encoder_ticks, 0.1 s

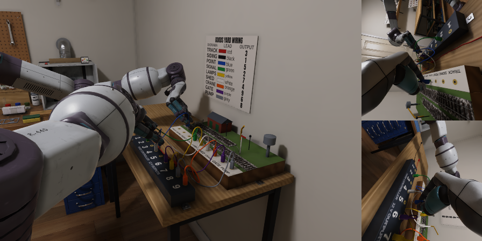R joints 95 61 -84 128 34 -37 -6, 678 -110 111, 70 -4 -72, 16 98 9, 0, tips 23 46 153, 25 72 155, 9 56 78. L joints 85 19 -38 63 102 -92 -125, 851 10 118, 32 -62 -72, 81 57 -12, 0, tips 20 -46 153, 24 -72 154, 9 -56 78. Torso joints 430. Base. Camera 417 -832 445, 41 85 -33, 90 -43 1
3134,2739,1096,3508,2430,1622,1982,0,23,46,153,25,72,155,9,56,78,3015,2262,1621,2768,3206,1003,624,0,20,-46,153,24,-72,154,9,-56,78,430,0,0,2048

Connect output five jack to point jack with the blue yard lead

3119,2734,1100,3505,2407,1620,1993,0,27,66,146,28,51,147,9,56,78,3011,2249,1615,2764,3196,1015,622,0,24,-67,145,28,-53,147,9,-56,78,430,0,0,2048
